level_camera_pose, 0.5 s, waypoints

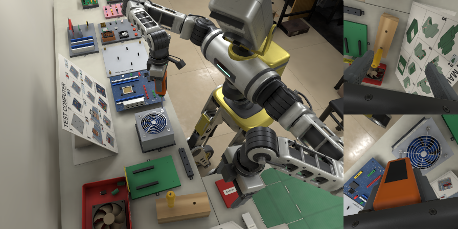R -48 731 705, 0 100 0, -19 0 -98, 42. L 148 664 260, -16 99 -4, 27 0 -96, 88. Base. Camera 996, 0 80 60, 100 1 0
R488683426500600500481500402042 L537666315484599496527500404088 B500500500

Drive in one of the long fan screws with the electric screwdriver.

R488683426500600500481500402032
